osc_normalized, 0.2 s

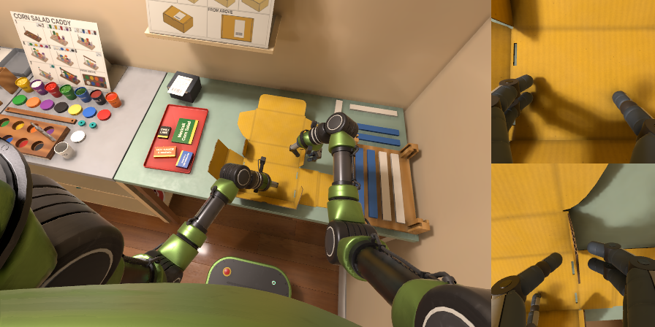R 593 -111 74, 7 -1 -100, 0 -100 1, 30, tips 0 -22 144, 12 25 146, -12 26 146. L 478 38 21, 44 0 -90, -9 -100 -4, 99, tips 0 59 145, 12 -57 147, -12 -58 146. Base. Camera 93 14 891, 45 10 -89, 21 -98 0

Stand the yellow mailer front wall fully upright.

[0.003, 0.002, -0.093, 0.000, 0.000, 0.000, 0.54, 0.000, 0.006, 0.004, 0.000, -0.019, 0.002, 0.000, -0.019, 0.002, 0.000, 0.000, 0.000, 0.000, 0.000, 0.000, -0.55, 0.000, 0.000, 0.000, 0.000, 0.000, 0.000, 0.000, 0.000, 0.000, 0.000, 0.000, 0.000]
